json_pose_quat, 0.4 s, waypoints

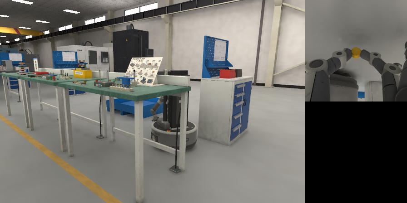R 556 -26 53, -46 -19 -87, 42 -90 -2, 15, tips 0 -20 175, 30 107 170, 0 18 178, -30 100 174. Base. Camera -2171 1139 1065, 91 -35 -20, -36 -93 0
{"arm": {"position": [0.556, -0.026, 0.053], "rotation": [0.045, 0.943, 0.213, -0.253], "gripper": 0.015, "thumb": [0.000, -0.020, 0.175], "index": [0.030, 0.107, 0.170], "middle": [0.000, 0.018, 0.178], "ring": [-0.030, 0.100, 0.174]}, "base": [0.000, 0.000, 0.000]}

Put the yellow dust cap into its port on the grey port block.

{"arm": {"position": [0.556, -0.026, 0.067], "rotation": [0.045, 0.942, 0.213, -0.255], "gripper": 0.001, "thumb": [0.000, -0.017, 0.174], "index": [0.030, 0.108, 0.171], "middle": [0.000, 0.012, 0.176]}}
